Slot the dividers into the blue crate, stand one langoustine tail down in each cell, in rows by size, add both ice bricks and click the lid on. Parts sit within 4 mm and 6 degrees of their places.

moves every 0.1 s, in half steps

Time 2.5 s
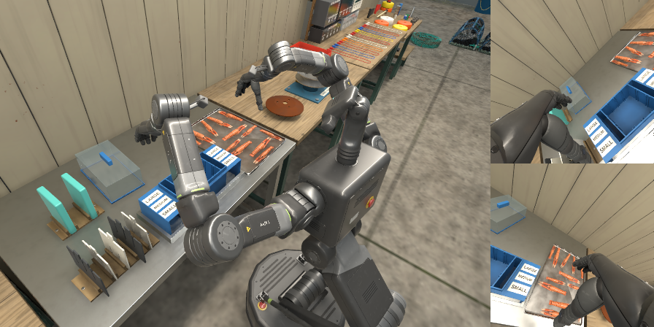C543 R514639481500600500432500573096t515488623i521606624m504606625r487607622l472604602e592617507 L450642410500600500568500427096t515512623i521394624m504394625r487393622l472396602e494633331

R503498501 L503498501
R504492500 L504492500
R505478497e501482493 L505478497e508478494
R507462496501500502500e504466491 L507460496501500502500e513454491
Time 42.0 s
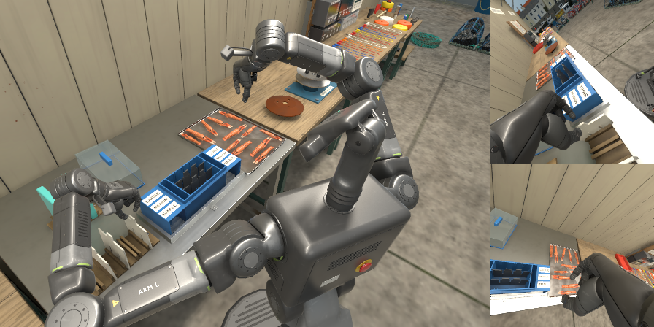C543 R506613444501600500459500591019t515523624i515571625m507544575r490540566l479539559e589592439 L426685384501600500441501419010t515471624i515435625m507457574r490460566l478461560e436653297

hold
L503498501
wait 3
L501498502
hold
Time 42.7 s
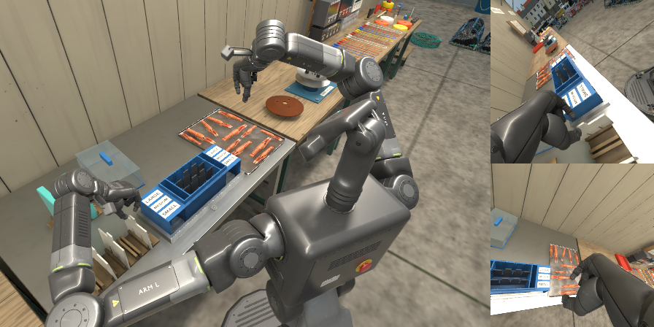C543 R506613444501600500459500591019t515523624i515571625m507544575r490540566l479539559e589592439 L426685384501600500441500419010t515471624i515435625m507457574r490460566l478461560e436653297

hold
hold
L503516501
L503534501
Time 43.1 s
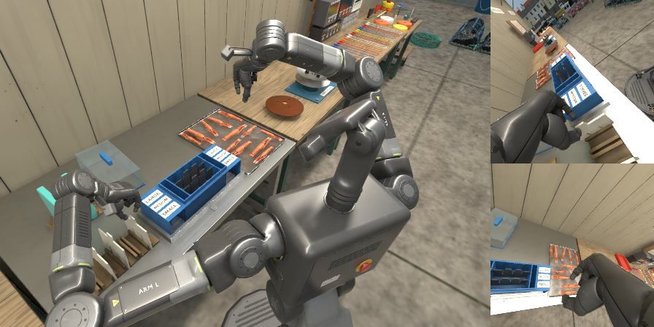C543 R506613444501600500459500591019t515523624i515571625m507544575r490540566l479539559e589592439 L426687385501600500441500419010t515471624i515435625m507457574r490460566l478461560e436653297

L503542501498500501500
L500536500499500503500
L502522499
hold
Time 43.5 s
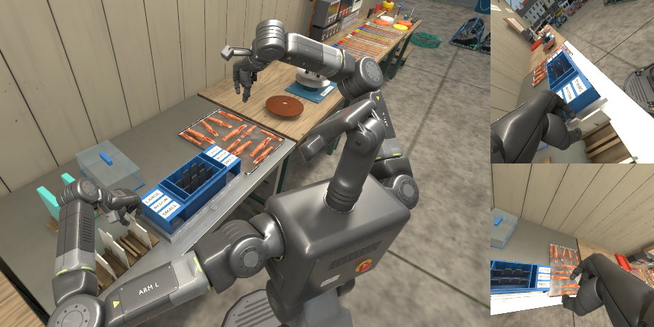C543 R506613444501600500459500591019t515523624i515571625m507544575r490540566l479539559e589592439 L426693384500600500441500419010t515471624i515435625m507457574r490460566l478461560e437655296

hold
hold
Lt500495500i500504500
hold
Li500504500
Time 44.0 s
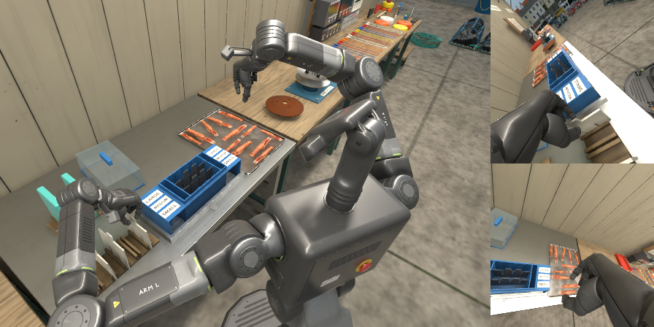C543 R506613444501600500459500591019t515523624i515571625m507544575r490540566l479539559e589592439 L426693384500600500441500419006t515468624i515438625m507457574r490460566l478461560e437655296

Lt500496500i500504500
Lt500496500i500504500
Li500504500
Lt500496500i500505500
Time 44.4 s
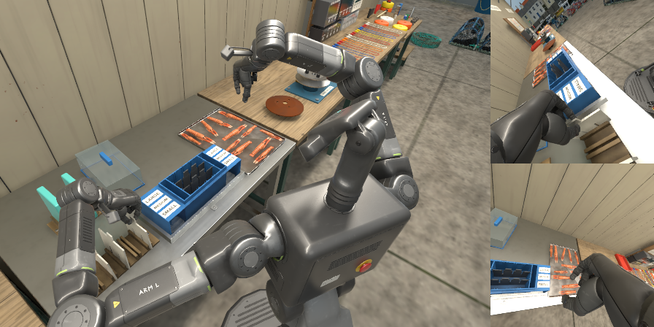C543 R506613444501600500459500591019t515523624i515571625m507544575r490540566l479539559e589592439 L426693384500600500441500419000t515463624i516443625m506457574r490460566l478461560e437655296

Lt500496500i500505500
Lt500496500i501505500
Lt500499499i500502499
Lt501494498i501507497m500500499r500500499l501500499
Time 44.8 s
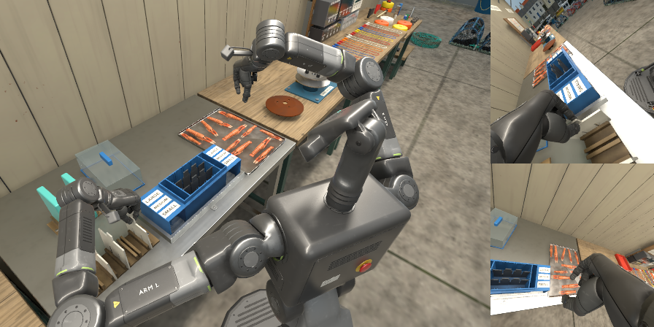C543 R506613444501600500459500591019t515523624i515571625m507544575r490540566l479539559e589592439 L426693384500600500441500419000t515462624i516446626m506457574r490460566l478461560e437655296

Lt501489496i502511495m500500497r500500497l501500497
Lt502486495i503514495
Li502513495m500500497r500500497l501500497
L503484501m500500497r500500497l501499497
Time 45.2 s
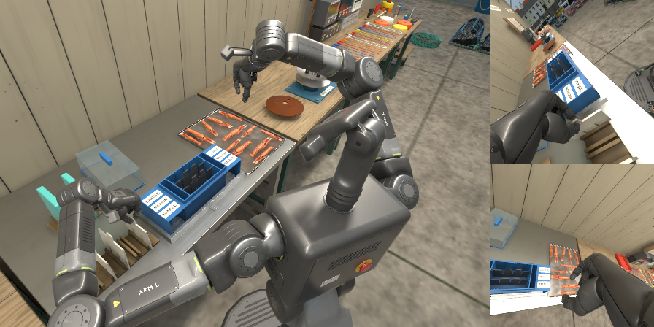C543 R506613444501600500459500591019t515523624i515571625m507544575r490540566l479539559e589592439 L426693384500600500441500419000t516461624i517447625m506457571r490460563l479461556e437655296

L503462501t501487495m500500497
L503434501m500500497r500500497l500500498
L503410501m500500497r500499497l500500498
L503396501500498500500
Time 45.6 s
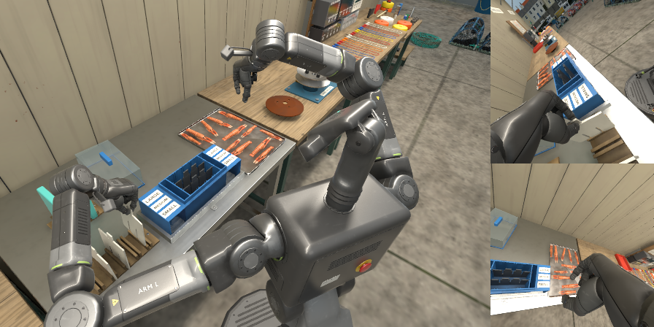C543 R506613444501600500459500591019t515523624i515571625m507544575r490540566l479539559e589592439 L426679385500600500441500419000t515461624i516447625m507456567r490460559l479460553e436653298

L503388501502498499500m500500497r500499497l500499498
L511398512503498496500
L526412534503496496500
L543440559m500499498r500499499l500499499
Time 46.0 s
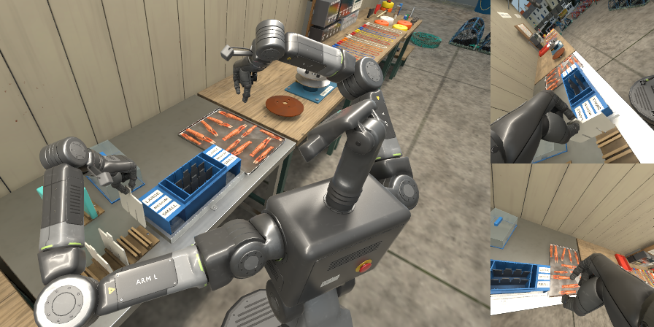C543 R506613444501600500459500591019t515523624i515571625m507544575r490540566l479539559e589592439 L429660389501600502443502418000t515461624i516447625m507456564r490459557l479460552e433643302

L557470576502496499500
L564492586504496498500
L568500589505496497500r500499499e494438546
L568500589e495440556
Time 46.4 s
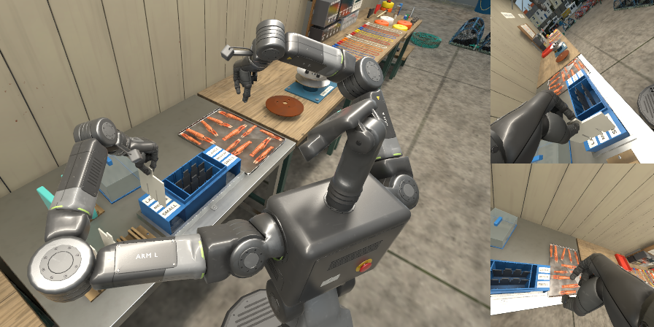C543 R506613444501600500459500591019t515523624i515571625m507544575r490540566l479539559e589592439 L442658406502600503445504416000t515461624i516447625m507455563r490458556l478459551e432627310

L568500589505498497500
L566500590505496497500
L566498590505496497500
L568498589504496498500
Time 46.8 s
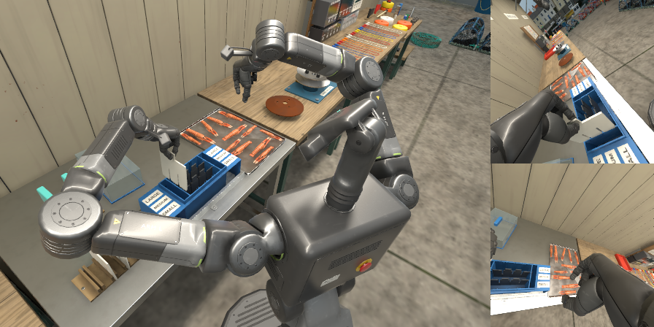C543 R506613445501600500459500591019t515523624i515571625m507544575r490540566l479539559e589592439 L453658422504600505447506416000t515461624i516447625m507455563r490458556l478459551e432615324

L568498589504496498500
L565498588
L563498584504498498500
L555498573
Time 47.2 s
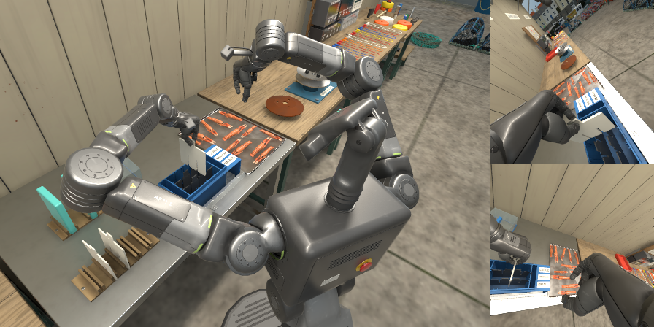C543 R506613445501600500459500591019t515523624i515571625m507544575r490540566l479539559e589591439 L468658442505600506448507415000t515460624i516447625m507455563r490458556l478459551e436605343

L544500556
L529498535
hold
L504496500503500501500
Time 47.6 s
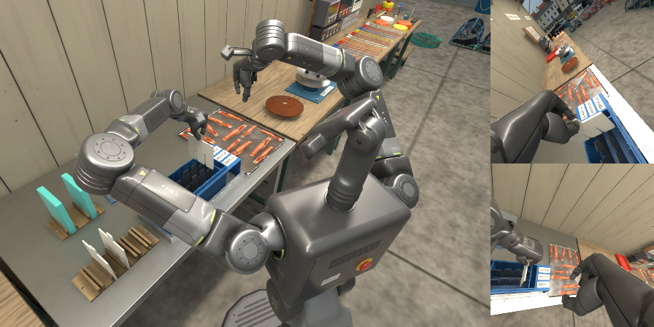C543 R506613445501600500459500591019t515523624i515571625m507544575r490540566l479539559e589591439 L473658449505600506449508415000t515460624i516447625m507455563r490458556l478459551e439603351

hold
hold
hold
hold
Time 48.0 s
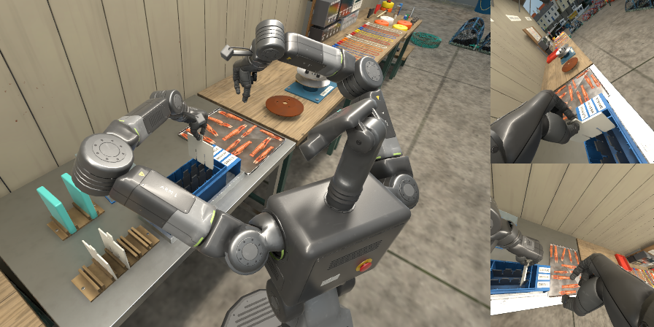C543 R506613445501600500459500591019t515523624i515571625m507544575r490540566l479539559e589591439 L473658449505600507449509415000t515461624i516447625m507455563r490458556l478459551e439603351

hold
L504498498
hold
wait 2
L504510500
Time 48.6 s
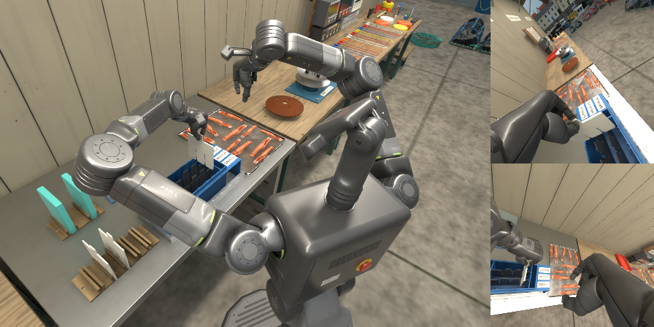C543 R506613445501600500459500591019t515523624i515571625m507544575r490540566l479539559e589591439 L473658449505600507449509415000t515460624i516447625m507455563r490458556l478459551e439603351

L506522499498500501500
L506530499
L504524500
L504514498
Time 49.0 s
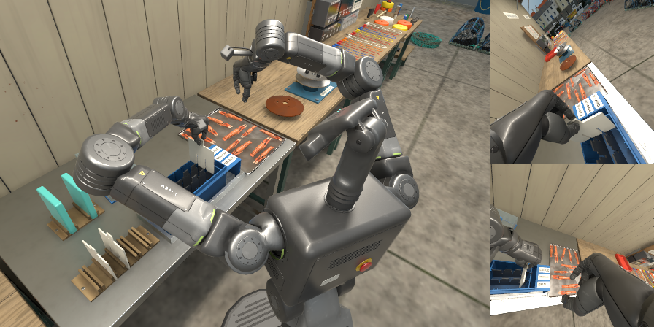C543 R506613445501600500459500591019t515523624i515571625m507544575r490540566l479539559e589591439 L473664449504600506449508415000t515460624i516447625m507455563r490458556l478459551e439604352

hold
hold
hold
Lt503487496l500499500
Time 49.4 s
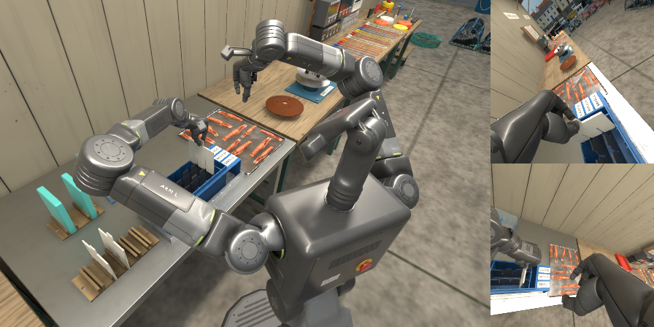C543 R506613445501600500459500591019t515523624i515571625m507544575r490540566l479539559e589591439 L473664448504600506449508415000t515460624i516447625m507455563r490458556l478459551e439604352

hold
L502502499
L502506499
L502510499
